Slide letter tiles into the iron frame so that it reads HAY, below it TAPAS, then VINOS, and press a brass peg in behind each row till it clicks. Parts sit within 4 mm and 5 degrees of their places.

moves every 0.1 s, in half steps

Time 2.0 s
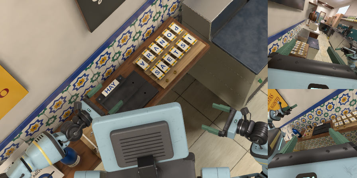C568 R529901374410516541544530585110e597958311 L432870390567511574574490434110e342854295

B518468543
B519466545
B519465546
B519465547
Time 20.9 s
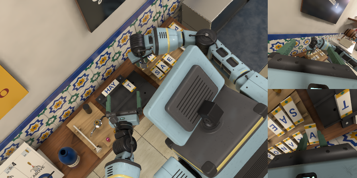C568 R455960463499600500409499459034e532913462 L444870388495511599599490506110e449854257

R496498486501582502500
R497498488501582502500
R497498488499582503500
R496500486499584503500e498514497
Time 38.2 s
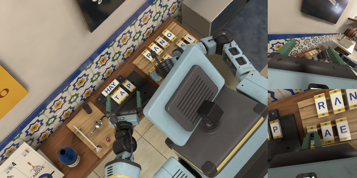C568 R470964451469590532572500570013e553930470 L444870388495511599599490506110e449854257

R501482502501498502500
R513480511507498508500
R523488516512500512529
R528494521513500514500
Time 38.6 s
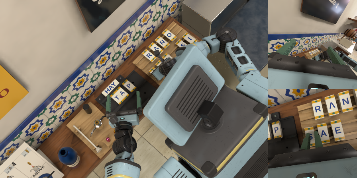C568 R474961454464586537571500570023e557929472 L444870388495511599599490506110e449854257

R528492521514500515500
R528492521514500515500
R527492519513500514500
R521494516511500510500
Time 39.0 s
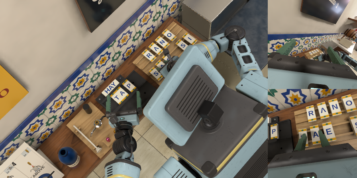C568 R480959458455577545571500570042e567930474 L444870388495511599599490506110e449854257

R513496511507500508500
R507498505505500504500
hold
hold
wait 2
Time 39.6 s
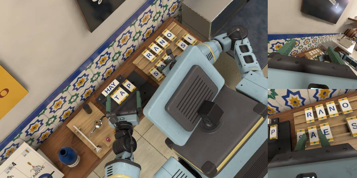C568 R481959459454575547571500570042e570930474 L444870388495511599599490506110e449854257

R494508506
R490516511
R492522510
R495524507
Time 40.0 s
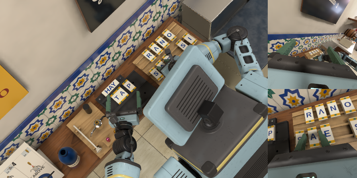C568 R480962461454575547571500570042e570931474 L444870388495511599599490506110e449854257

R498522504
R498516501
hold
R500502500
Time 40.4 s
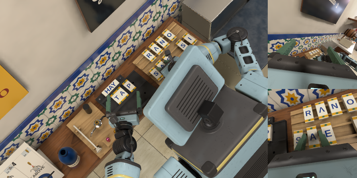C568 R479965461454575547571500570042e571933473 L444870388495511599599490506110e449854257

R500500500500500500482
hold
hold
hold
hold
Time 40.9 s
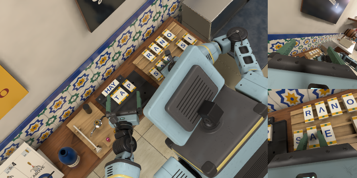C568 R479965461454575547571500570034e571933473 L444870388495511599599490506110e449854257

R500490500
R496478498
R477470488501500502500
R455472475502500503500
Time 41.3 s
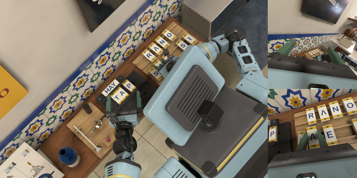C568 R476961460453574548571500570034e568932473 L444870388495511599599490506110e449854257

R433482465505500504500e424494484
R423496459506500506500
R422500458506498506500
R431500461503498505500
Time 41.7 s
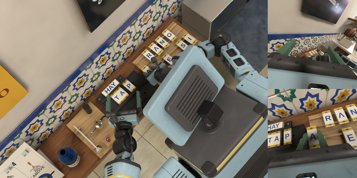C568 R460959451450571550571500571034e551932469 L444870388495511599599490506110e449854257

R450500474503498505500
R469500483
R486500492501500502500
hold
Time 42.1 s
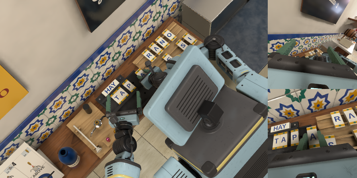C568 R454960448449569551571500571034e544933465 L444870388495511599599490506110e449854257

hold
hold
R500500500
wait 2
R487504498
R475510496
R462518494500498500500
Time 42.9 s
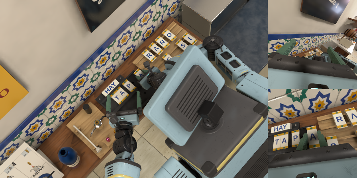C568 R451961448449569551571500571034e542933464 L444870388495511599599490506110e449854257

R458520492
R474520495
R492518498
R501512497
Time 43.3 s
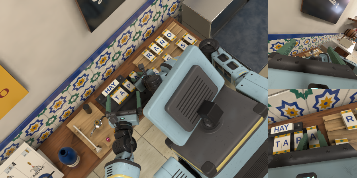C568 R445965447448569550570500571034e538935461 L444870388495511599599490506110e449854257

R503506498498500497500
R502504499493500492500
R497504499489500490500
R495504496
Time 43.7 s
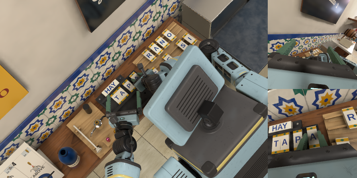C568 R445966447452574547570500571034e537935460 L444870388495511599599490506110e449854257

R490502492498500497510
R485500486500500500508
R478498478
R473500470500500500500
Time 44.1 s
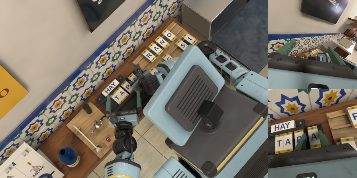C568 R442966444452575546570500571042e534935458 L444870388495511599599490506110e449854257

R468500465
R469500467e467490475
R475500473e472480484
R485500486
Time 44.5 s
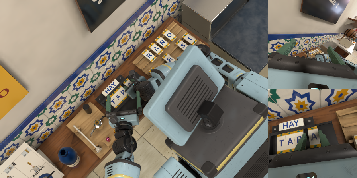C568 R436966437453575546570500571042e526933453 L444870388495511599599490506110e449854257

R495500496
hold
hold
R501488502
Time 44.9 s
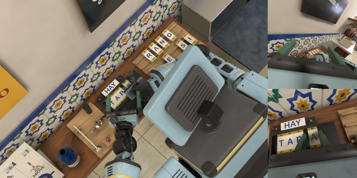C568 R435966437453575546570500571042e526932453 L444870388495511599599490506110e449854257

R506476503
R525468511500502500500
R548470518
R569478527500504500500e548480546
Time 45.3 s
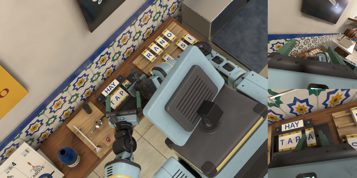C568 R441960439453575547570500571042e529930456 L444870388495511599599490506110e449854257

R584490532500506500500e559472553
R589496534500506500500e567482551
R590498531500506500500
R584498529
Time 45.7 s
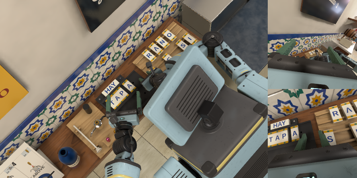C568 R459959445454574549573501568042e543927467 L444870388495511599599490506110e449854257

R574498528499504498500
R553498520501504497500
R532498511
R515500505500502500500
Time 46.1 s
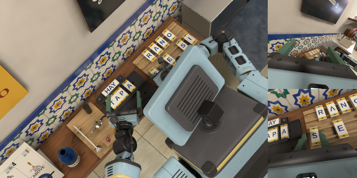C568 R471958449455574550575500567042e554927471 L444870388495511599599490506110e449854257

hold
R501500502
hold
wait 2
R496510505
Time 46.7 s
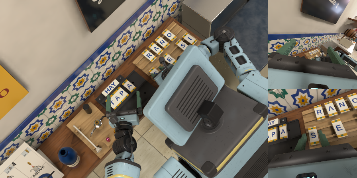C568 R472958450456574550575500566042e555927472 L444870388495511599599490506110e449854257

R492518510502500499500
R493526509
R496528505
R498524504
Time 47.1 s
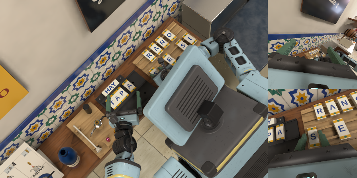C568 R471963451456574550575500566042e555929471 L444870388495511599599490506110e449854257

R499516503
R500510500
hold
hold
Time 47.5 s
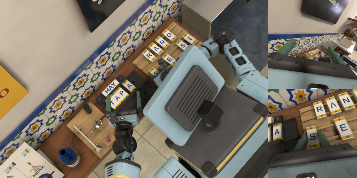C568 R471965452456574551575500566042e555930471 L444870388495511599599490506110e449854257

R500500500500500500483
hold
hold
hold
R500498500
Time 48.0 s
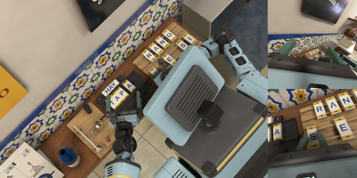C568 R471965452456574551575499566034e555930471 L444870388495511599599490506110e449854257

R500490500
R496478498
R476472495502496503500
R454472492505494504500e465480492
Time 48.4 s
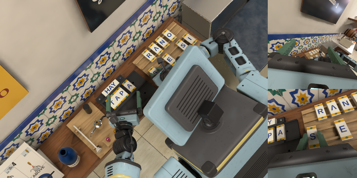C568 R469962451455574550574500567034e554929471 L444870388495511599599490506110e449854257

R437484488506494506500
R431494485505494509500
R446500487504494507500
R470502492
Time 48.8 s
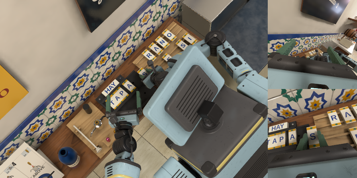C568 R456959449450570551571500570034e544928467 L444870388495511599599490506110e449854257

R486500496501498502500
R495500499501498502500
hold
hold
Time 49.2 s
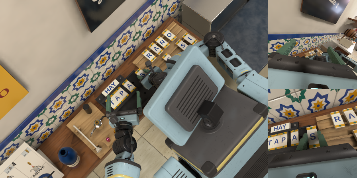C568 R454960448448569551570501571034e543928466 L444870388495511599599490506110e449854257

hold
R489504497
R475510496
R463518492503500501500
R458520492
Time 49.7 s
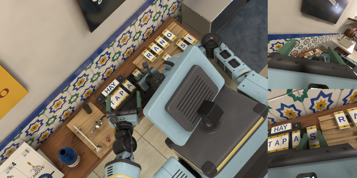C568 R449962448448568551571500571034e540929464 L444870388495511599599490506110e449854257

R474520495
R492516498
R501510497498498501500
R502506499497498499500
